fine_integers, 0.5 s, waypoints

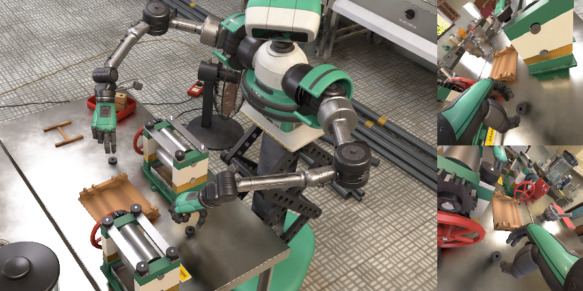R 570 -180 80, -1 0 -100, 52 85 0, 40, tips 15 19 124, 23 74 126, 6 75 125, -10 40 66, -21 39 60. L 536 215 54, -1 -1 -100, -50 87 0, 41, tips 16 -19 124, 23 -75 125, 7 -75 125, -10 -40 66, -22 -39 59. Base. Camera 1174 1072 1183, -50 -60 -62, -80 60 7
57042,-17966,8050,-8542,-30170,-16,4019,1479,1926,12419,2349,7420,12571,634,7469,12537,-966,4050,6593,-2138,3888,5972,53591,21509,5427,8113,-30248,64,4057,1564,-1912,12405,2327,-7459,12537,669,-7480,12495,-987,-4003,6612,-2167,-3900,5925,0,0,0

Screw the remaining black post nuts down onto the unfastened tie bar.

57074,-18079,4765,-8302,-30273,18,4015,1414,1969,12406,2345,7415,12573,631,7468,12541,-974,4129,6510,-2096,3919,5903,53592,21502,4679,8079,-30293,63,4086,1547,-1895,12404,2329,-7454,12539,672,-7473,12493,-1002,-4017,6530,-2147,-3900,5927,-5,1,5
